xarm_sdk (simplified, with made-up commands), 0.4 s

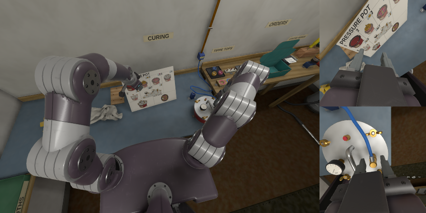R 370 -526 141, 0 0 -100, 3 -100 0, 45. L 505 28 322, 43 -16 -89, -73 -64 -24, 53. Base. Camera 7 -15 890, 49 -10 -87, -20 -98 0
right.set_servo_cartesian([370.3, -526.3, 141.1, 179.9, -0.2, 2.0])
right.set_gripper_position(403)
left.set_servo_cartesian([504.7, 27.9, 321.8, -165.1, -23.0, -54.6])
left.set_gripper_position(476)
base.move(0.0, 0.0, 0.0)

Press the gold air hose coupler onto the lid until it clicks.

right.set_servo_cartesian([370.5, -526.9, 166.4, 179.6, -0.6, 1.7])
left.set_servo_cartesian([505.2, 27.5, 321.5, -165.1, -23.0, -54.6])
base.move(0.1, 0.1, 0.0)
